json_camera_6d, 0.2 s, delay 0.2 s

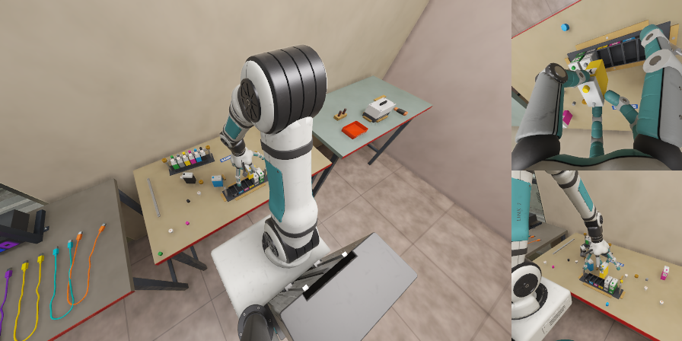R -44 -13 851, 18 46 87, -74 -51 43, 41, tips 0 -30 146, 89 -29 145, 12 17 142, -20 29 147, -90 -29 145. Base. Camera 861, 0 -58 -82
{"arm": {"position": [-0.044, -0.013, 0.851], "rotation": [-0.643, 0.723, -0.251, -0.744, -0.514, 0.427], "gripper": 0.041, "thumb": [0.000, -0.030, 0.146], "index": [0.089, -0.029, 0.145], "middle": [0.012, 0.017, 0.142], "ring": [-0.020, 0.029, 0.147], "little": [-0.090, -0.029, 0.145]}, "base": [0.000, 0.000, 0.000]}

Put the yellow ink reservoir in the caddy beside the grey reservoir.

{"arm": {"position": [-0.044, -0.005, 0.861], "rotation": [-0.632, 0.732, -0.256, -0.754, -0.504, 0.421], "gripper": 0.027, "thumb": [0.000, -0.019, 0.141], "index": [0.090, -0.029, 0.145], "middle": [0.012, 0.017, 0.142], "ring": [-0.013, 0.012, 0.140], "little": [-0.090, -0.030, 0.145]}, "base": [0.000, 0.000, 0.000]}
